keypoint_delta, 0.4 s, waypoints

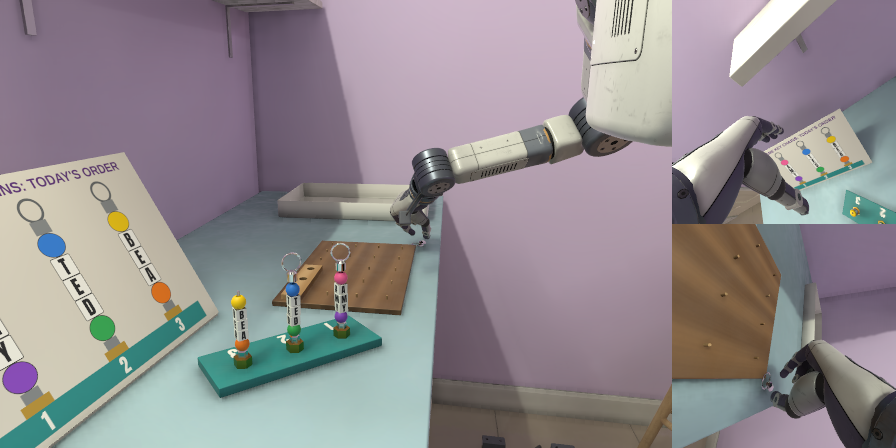R 181 327 1132, 42 79 45, -72 0 69, 12, tips 15 28 125, 15 67 125, 6 43 75, -10 40 66, -22 39 59. L -215 -132 642, 0 100 0, 98 0 -21, 96, tips 15 12 123, 21 -106 124, 4 -106 125, -13 -107 122, -28 -104 102. Camera 364, 0 26 97, 100 2 0

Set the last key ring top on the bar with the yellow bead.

R506519505498500504504501498t500503500i500497500m500500500r500500499l500500500 L500500500
